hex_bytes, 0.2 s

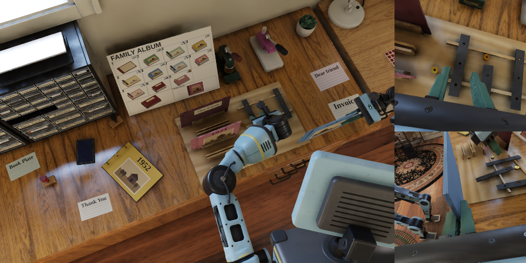R 569 1290 483, -82 47 -33, -38 0 93, 4. L 246 1358 530, -23 82 52, 92 1 39, 36. Base. Camera 1435, 0 95 32, 100 0 0

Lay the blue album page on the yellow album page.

800800800800800800FFF7FB808823800800800AC3800800800
